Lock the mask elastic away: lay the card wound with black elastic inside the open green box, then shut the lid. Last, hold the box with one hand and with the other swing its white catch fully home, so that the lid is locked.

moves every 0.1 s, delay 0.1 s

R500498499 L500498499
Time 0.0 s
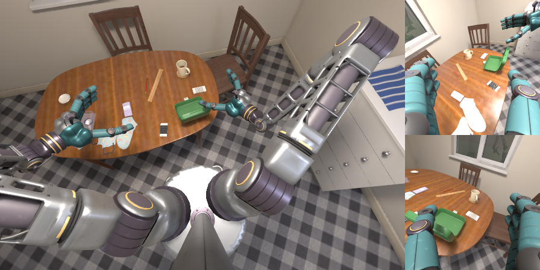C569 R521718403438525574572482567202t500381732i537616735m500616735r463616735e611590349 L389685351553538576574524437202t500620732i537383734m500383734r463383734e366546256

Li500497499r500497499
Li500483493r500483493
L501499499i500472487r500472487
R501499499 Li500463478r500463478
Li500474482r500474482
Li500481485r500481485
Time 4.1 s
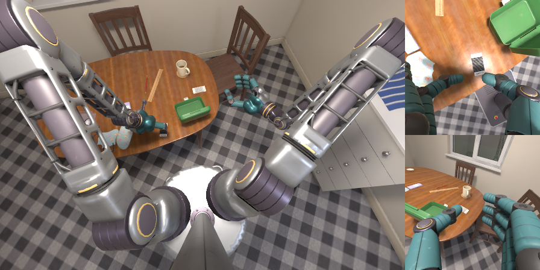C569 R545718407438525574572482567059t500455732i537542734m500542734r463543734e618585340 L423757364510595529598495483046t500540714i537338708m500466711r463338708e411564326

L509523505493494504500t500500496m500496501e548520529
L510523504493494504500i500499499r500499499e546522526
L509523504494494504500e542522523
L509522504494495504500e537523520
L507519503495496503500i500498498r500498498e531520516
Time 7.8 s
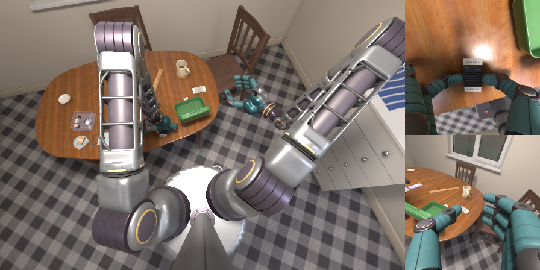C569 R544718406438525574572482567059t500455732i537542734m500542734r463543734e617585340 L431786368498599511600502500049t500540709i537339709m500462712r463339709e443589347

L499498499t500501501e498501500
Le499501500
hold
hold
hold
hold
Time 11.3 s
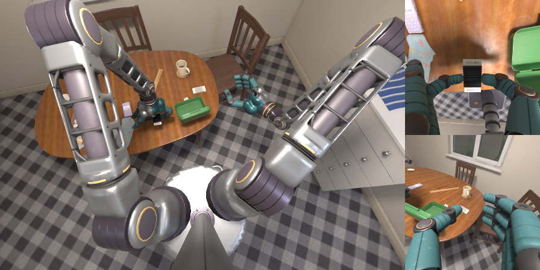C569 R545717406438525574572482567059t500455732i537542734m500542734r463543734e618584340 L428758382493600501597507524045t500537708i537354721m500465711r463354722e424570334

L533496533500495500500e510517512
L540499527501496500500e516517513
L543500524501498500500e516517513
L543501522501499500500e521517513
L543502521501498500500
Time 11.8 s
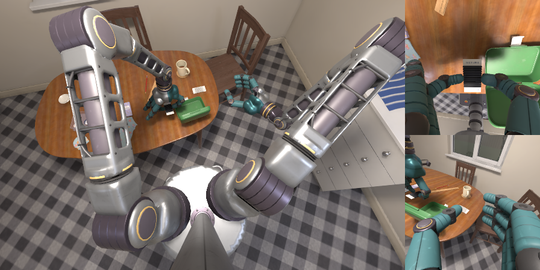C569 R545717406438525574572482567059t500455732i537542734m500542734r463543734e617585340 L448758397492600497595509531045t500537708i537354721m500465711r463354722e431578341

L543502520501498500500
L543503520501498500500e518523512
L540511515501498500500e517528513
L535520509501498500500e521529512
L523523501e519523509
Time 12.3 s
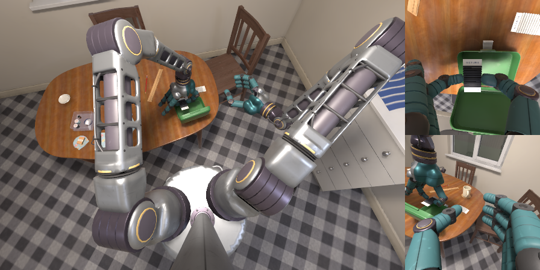C569 R544717406438526574572482567059t500455732i537542734m500542734r463543734e617584339 L470763406490599495593511536045t500537708i537354721m500465711r463354722e443591347

L511520496502499499500
L502511495
L499503497
hold
hold
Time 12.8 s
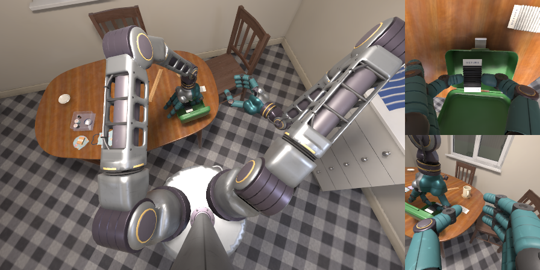C569 R544717406438525574572482567059t500455732i537542734m500542734r463543734e617584340 L474769405491600496592510537045t500537708i537354721m500465711r463354722e446595348

hold
hold
L499497499
L498496498
hold
hold
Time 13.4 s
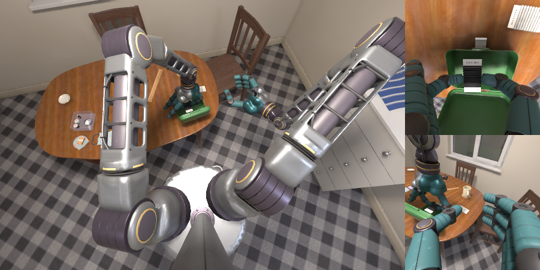C569 R544717406438525574572482567059t500455732i537542734m500542734r463543734e617584340 L473769405491600497592509537045t500537708i537354721m500465711r463354722e445594348

hold
L502508501
L504517501
L503524500
L501525500
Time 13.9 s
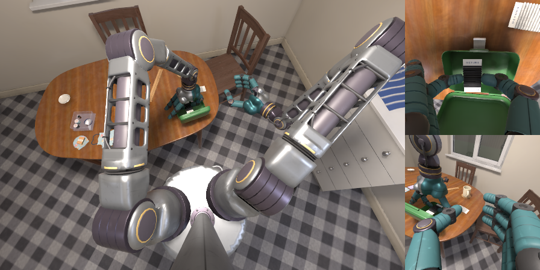C569 R544717406438525574572482567059t500455732i537542734m500542734r463543734e617584340 L474775406491600496592510537045t500537708i537354721m500465711r463354722e447600350

L499522499
L499517499e506517504
L500511498
L500506498
hold
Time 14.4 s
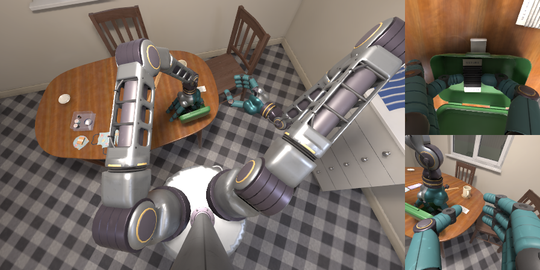C569 R544717406438525574572482567059t500455732i537542734m500542734r463543734e617584340 L475785406491600496592510537045t500537708i537354721m500464711r463354722e448608352

L499499499
hold
hold
R496498497499497497500 Lt500499500i500497498m500502500r500497498
R492497495498494494500 L499498499t500500501i500499500m500501500r500499500
R488496493497492492500 L499497499t500501500m500499500
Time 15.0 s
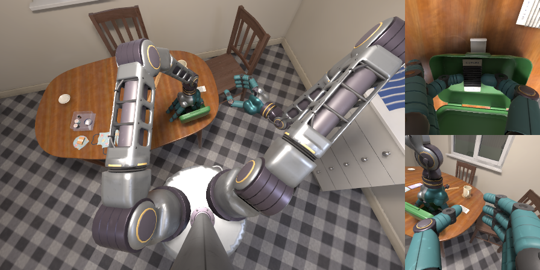C569 R543718406436528572570481569059t500455732i537542734m500542734r463543734e615581339 L474785406491600497592509537045t500537708i537353721m500464711r463354721e448607352

R485496492497490490500 L499496499t500502500m500498500
R484495491496488489500 L500495499t500502501i500502502m500497503r500502501
R484496491495487488500 L500493499t500502502i500499500r500498499
R483496491495486487500 L500487499t500502502i500490492r500489492
R482496491495486487500 L499480499i500488491r500486489
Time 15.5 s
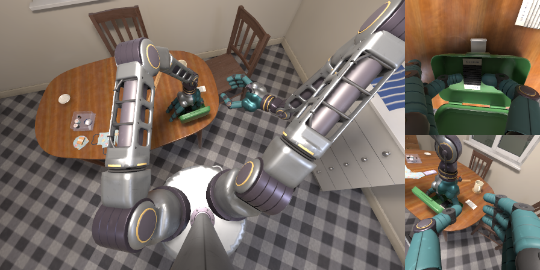C569 R535717401430544556550474583059t500455732i537542734m500542734r463543734e604566337 L474783406491600497592510537051t500540709i537353721m500461714r463352720e448605351

R482496491495486487500 L499472500i500487490
R482497490495487487500 L498467501500499500500i500488490r500493494e497481495
R481498490495487487500 L495463508499498500500e494483495
R481499491496486487500 L488463516499497500500i500495495r500494494
R481499492496486487500 L474470520499495500500t500501500r500494494
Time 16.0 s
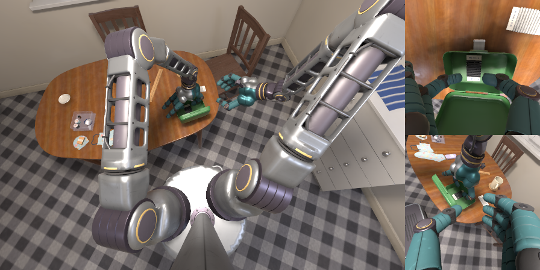C569 R526718396431564533521474594059t500455732i537542734m500542734r463543734e591553335 L473767409491600497592509539052t500540710i537338709m500461714r463342712e444593348

R480500491495486487500 L461480519499492499500t500501501r500494494e463505499
R479501491495486487500 L452488515500491499500r500496496e457509499
R477502491495486487500 L449491514500491499500e463509498
R478504490495486487500 L452494511500491499500t500500501
R478506490495486488500 L456495510501491499500r500491492
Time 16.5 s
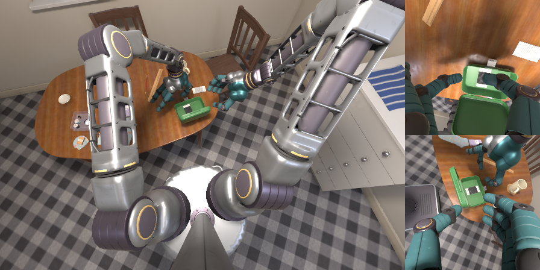C569 R516720390442581510490480598059t500455732i537542734m500542734r463543734e573546337 L452758418493600495585508552053t500541711i537336707m500461714r463345715e426594346

R477509490495486489500 L465496507501493500500
R477512489495486489500 L475496505501495501500
R481512491496489491500 L488498502
R485511494497492494500 L496498500r500494494
R492506495
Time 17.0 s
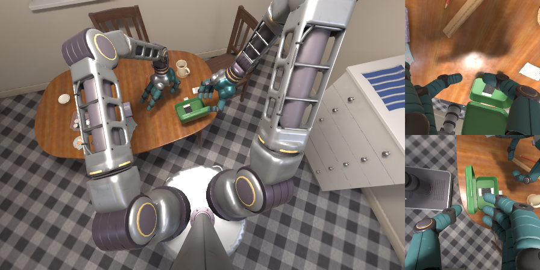C569 R507726385457590492465492593059t500455732i537542734m500542734r463543734e551547343 L439757421494600495580507560053t500541712i537336706m500461714r463340710e420595345

hold
R500498498 L500498499500500500500r500496496
hold
Lr500496496
Lr500496496
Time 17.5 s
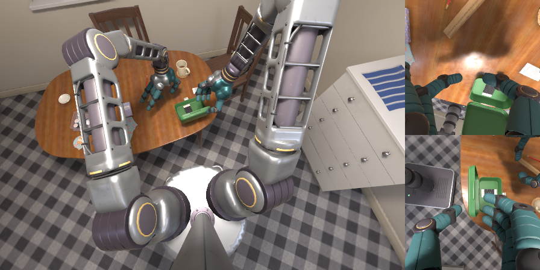C569 R505727385458590490463493593059t500455732i537542734m500542734r463543734e550548344 L438757421494600495580508560053t500541712i537336706m500461714r463341711e420595345

Lr500496496
L501498498r500496496
Lr500496496
L501498499r500496496
Lr500496496
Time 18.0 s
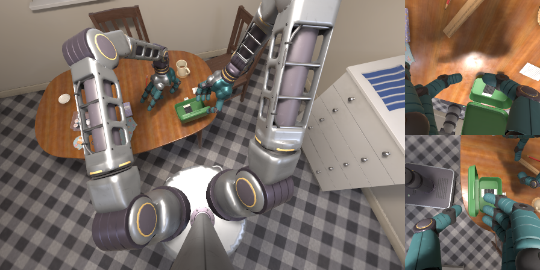C569 R505727385458590490463493593059t500455732i537542734m500542734r463543734e550548344 L439757421494600495580508560053t500541712i537336706m500461714r463345714e420595345

Lr500496497
hold
R499504499 Lt500504508m500495511
R498513499e494513513 Lt500508518m500491519r500494494
R497523499 Lt500513517m500488516r500494494
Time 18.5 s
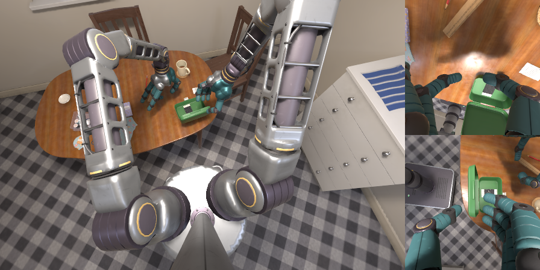C569 R505730385458590490463493593059t500455732i537542734m500542734r463543734e549550346 L439757421494600495580508560063t500546720i537336706m500454726r463342712e420595345

R497530499 Lt500515511m500485509r500494494
R498532500 Lt500516504m500483503r500493494
R498529503 Lt500517501m500481501
R497521508502501500500 Lt500519500m500482500
R494510514 Lt500520500m500482500r500497497
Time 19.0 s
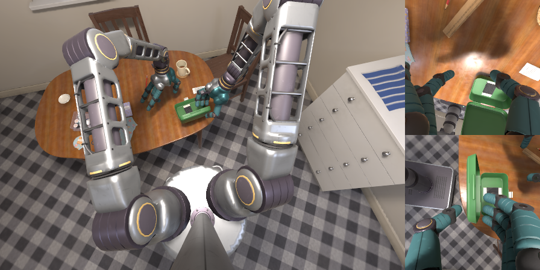C569 R503747387458590489463494593059t500455732i537542734m500542734r463543734e550563356 L439757421494600496580508560115t500571732i537336706m500429735r463337708e420595345

R492503518 Lt500521500m500482500
R491501520 Lt500518500m500484500
R491501519e483511507 Lr500496496
R492501520e483511507
R492501519e487511507 Lt500503500
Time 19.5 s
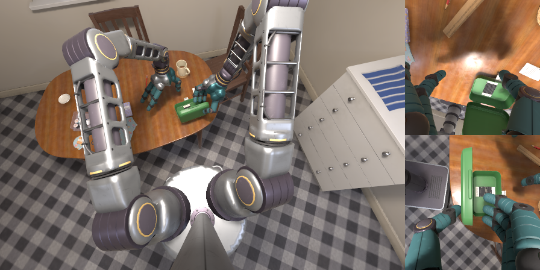C569 R499748397458590490463493593059t500454732i537542734m500542734r463543734e543567359 L439757421494600495580508560158t500594732i537336706m500408735r463339710e421595345

R492501519e489512507
R492501519e489512507
R493501518e490512507
R494499513e493509505
Re497506503
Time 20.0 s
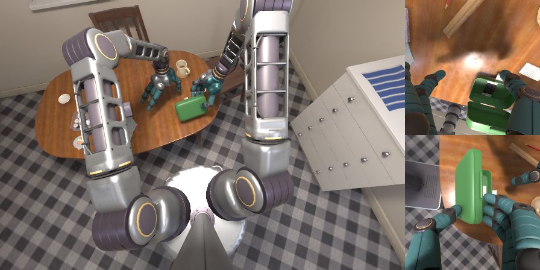C569 R496750407458590490463494593059t500455732i537542734m500542734r463543734e538572362 L439757421494600495580508560160t500595732i537336706m500408735r463339710e421595345

hold
hold
hold
hold
L499499499
hold
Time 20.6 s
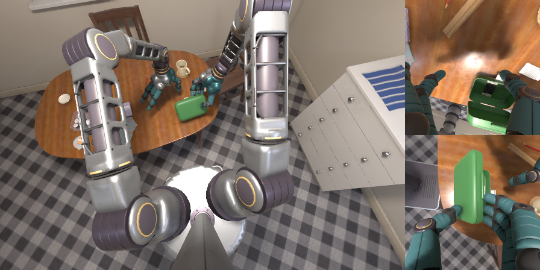C569 R495750408458590491464493593059t500455732i537542734m500542734r463543734e538572362 L439757421494600495580508560160t500595732i537336706m500408735r463339710e420595345

L499498498
hold
hold
R499501499t500497500i500503500m500503500r500503500
R499504500t500492500i500509500m500509500r500508500
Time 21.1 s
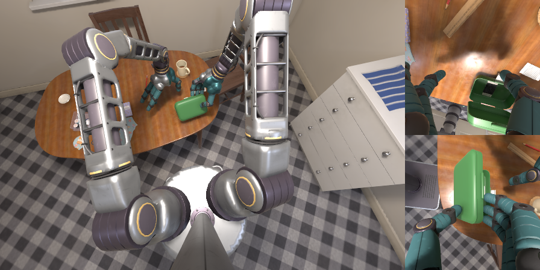C569 R495750408458590491464493593060t500454732i537543734m500543734r463543734e538572362 L439757421494600495580508560160t500595732i537336706m500408735r463339710e420595345

R499506502t500486500i500514500m500514500r500513500
R498506505t500483500i500517500m500517500r500517500
R498506504t500481500i500517500m500518500r500518500
R499505502t500481500i500518500m500518500r500518500
R499504501t500481500i500517500m500518500r500518500
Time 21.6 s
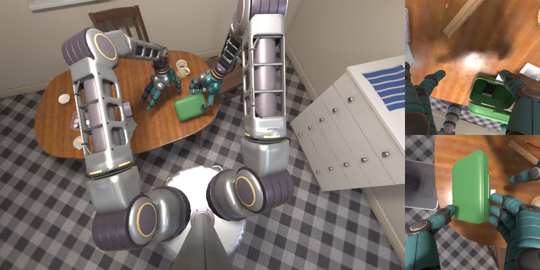C569 R495754409458590490463493593107t500431732i537567735m500567735r463567735e537576364 L439757421494600495580508560160t500595732i537336706m500408735r463339710e420595345

R500502500t500481500i500518500m500518500r500518500
R500502499t500481500i500518500m500518500r500518500
R500503499m500512500
R499503499
R499503499
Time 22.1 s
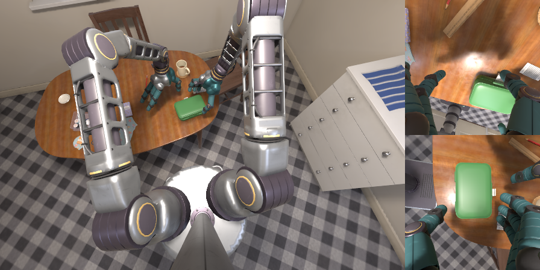C569 R495757410458590491464493593153t500408732i537590735m500590735r463590735e538578365 L439757421494600495580508560160t500595732i537336706m500408735r463339710e420595345

R499503499
R499503498
R500502499
R500502499
R500502498
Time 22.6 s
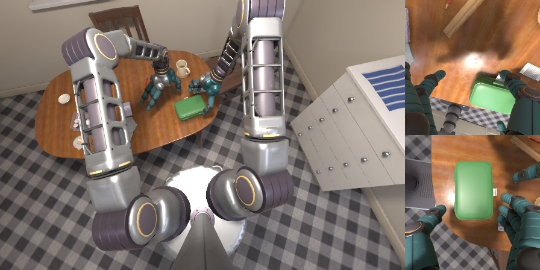C569 R495759410458590491464493593154t500407732i537590735m500590735r463590735e538580366 L439757421494600495580508560160t500595732i537336706m500408735r463339710e420595345

R500501498
R500501498
R500501497
R500502497
R500502498
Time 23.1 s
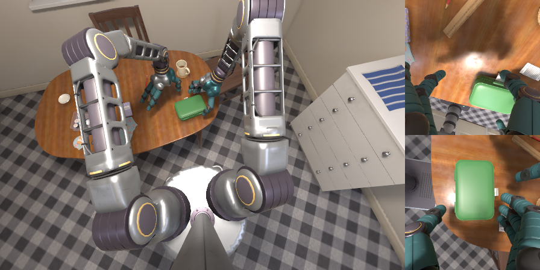C569 R495761409458590491464493593154t500407732i537590735m500590735r463590735e539581367 L439757421494600495580508560160t500595732i537336706m500408735r463339710e420595345

R501502498
R501502498
R500501497
R500501497
R500502497
